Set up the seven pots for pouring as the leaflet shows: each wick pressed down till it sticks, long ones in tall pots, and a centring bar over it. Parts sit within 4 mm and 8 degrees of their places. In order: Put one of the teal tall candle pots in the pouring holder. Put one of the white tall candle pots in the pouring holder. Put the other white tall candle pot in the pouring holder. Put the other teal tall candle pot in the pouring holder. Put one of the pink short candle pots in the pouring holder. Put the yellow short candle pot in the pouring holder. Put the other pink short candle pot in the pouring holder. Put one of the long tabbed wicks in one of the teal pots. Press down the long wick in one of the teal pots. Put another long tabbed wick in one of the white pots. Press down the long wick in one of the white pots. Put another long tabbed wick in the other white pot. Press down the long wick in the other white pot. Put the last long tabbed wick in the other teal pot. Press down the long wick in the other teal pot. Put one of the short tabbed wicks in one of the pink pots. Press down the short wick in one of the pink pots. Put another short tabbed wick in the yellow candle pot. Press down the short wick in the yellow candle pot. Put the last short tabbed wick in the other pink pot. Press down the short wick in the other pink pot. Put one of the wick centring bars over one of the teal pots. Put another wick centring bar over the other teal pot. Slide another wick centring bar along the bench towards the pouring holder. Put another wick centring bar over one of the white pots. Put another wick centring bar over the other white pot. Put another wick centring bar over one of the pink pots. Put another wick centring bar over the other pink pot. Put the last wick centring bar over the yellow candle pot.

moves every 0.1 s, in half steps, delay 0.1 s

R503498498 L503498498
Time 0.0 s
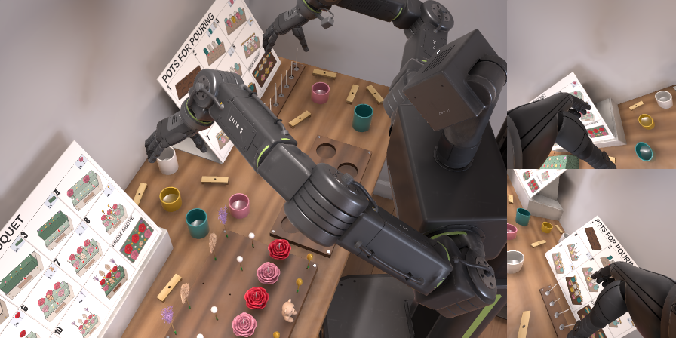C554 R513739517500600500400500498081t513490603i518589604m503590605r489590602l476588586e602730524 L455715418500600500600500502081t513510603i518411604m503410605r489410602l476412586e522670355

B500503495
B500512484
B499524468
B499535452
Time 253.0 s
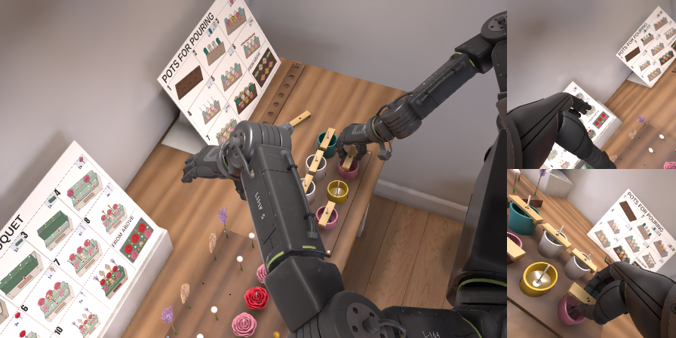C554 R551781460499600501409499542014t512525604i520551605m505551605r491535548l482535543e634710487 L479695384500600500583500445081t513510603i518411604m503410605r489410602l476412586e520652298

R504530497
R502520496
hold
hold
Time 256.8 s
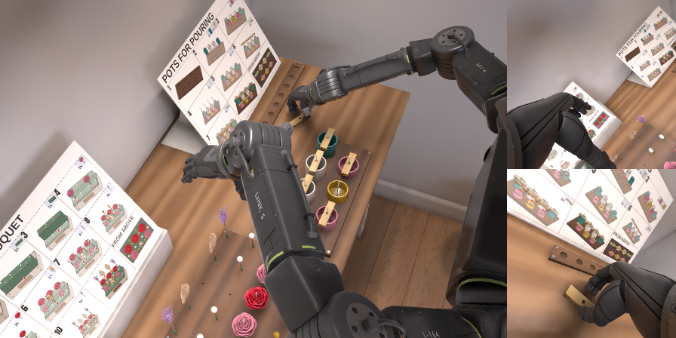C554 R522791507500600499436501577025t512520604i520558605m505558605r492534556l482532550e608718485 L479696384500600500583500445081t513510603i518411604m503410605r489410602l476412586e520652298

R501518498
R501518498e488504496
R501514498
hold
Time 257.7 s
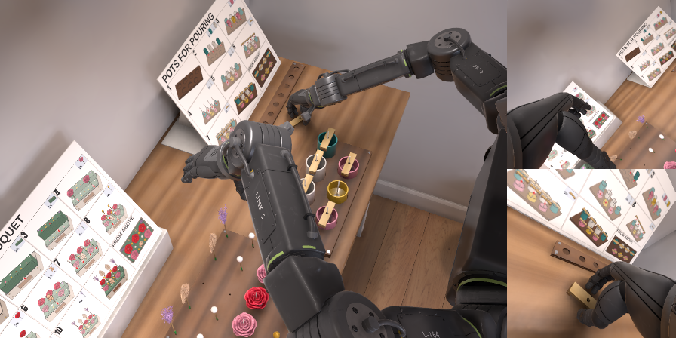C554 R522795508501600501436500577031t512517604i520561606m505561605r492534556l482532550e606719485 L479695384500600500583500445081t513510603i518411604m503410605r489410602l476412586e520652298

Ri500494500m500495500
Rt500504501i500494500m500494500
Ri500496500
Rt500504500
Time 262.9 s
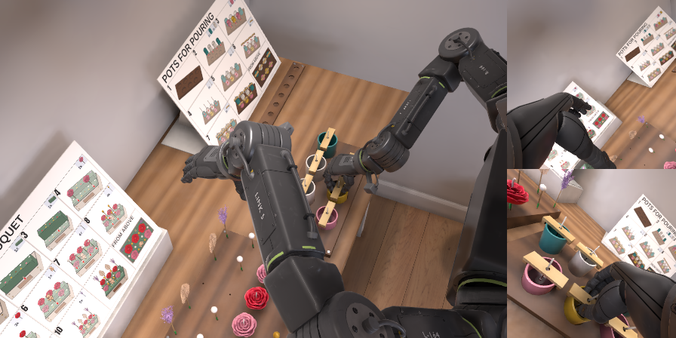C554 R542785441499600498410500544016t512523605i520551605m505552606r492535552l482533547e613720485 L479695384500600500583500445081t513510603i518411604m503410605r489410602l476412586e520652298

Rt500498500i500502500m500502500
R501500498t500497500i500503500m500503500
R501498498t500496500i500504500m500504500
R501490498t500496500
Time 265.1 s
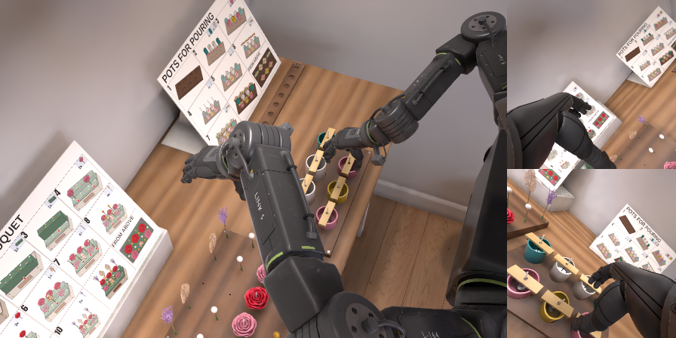C554 R546765451499600498410500544060t513503605i520575605m505576605r492534555l482533550e627708488 L479696384500600500583500445081t513510603i518411604m503410605r489410602l476412586e520652298

R537428579
R532440565
R523456547
R514474530
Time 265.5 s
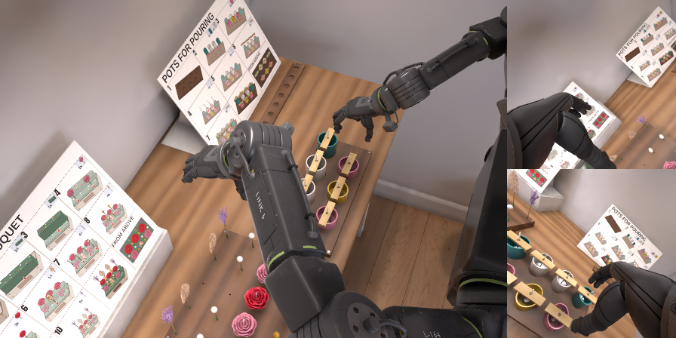C554 R552754462499600498410500544061t513503605i520576605m505576605r492534555l482533550e642702485 L480695384500600500583500445081t513510603i518411604m503410605r489410602l476412586e520652298

hold
R503494504
hold
hold
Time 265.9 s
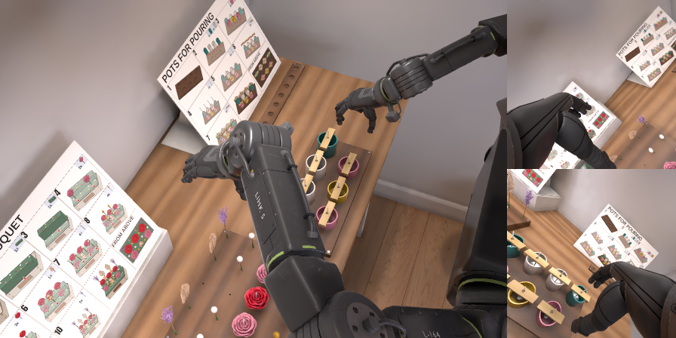C554 R552753464499600498410500544061t513503605i520576605m505576605r492534555l482533550e644701485 L479696384500600500583500445081t513510603i518411604m503410605r489410602l476412586e520652298

hold
hold
hold
hold
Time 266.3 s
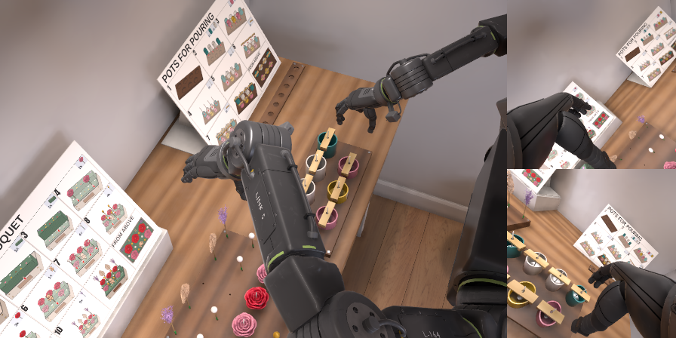C554 R552753464499600498410500544061t513503605i520576605m505576605r492534555l482533550e644701485 L480695384500600500583500445081t513510603i518411604m503410605r489410602l476412586e520652298

hold
hold
hold
hold
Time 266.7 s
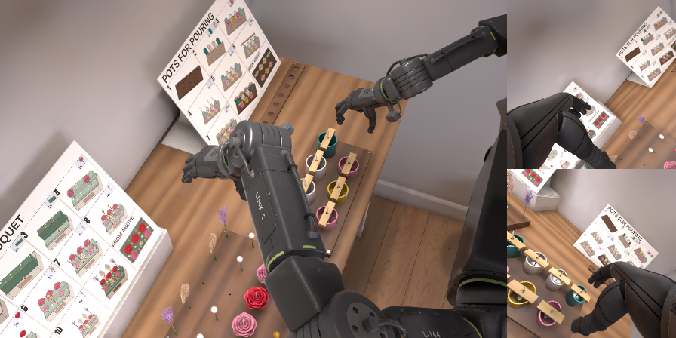C554 R552753464499600498410500544061t513503605i520576605m505576605r492534555l482533550e644701485 L479695384500600500583500445081t513510603i518411604m503410605r489410602l476412586e520652298

done
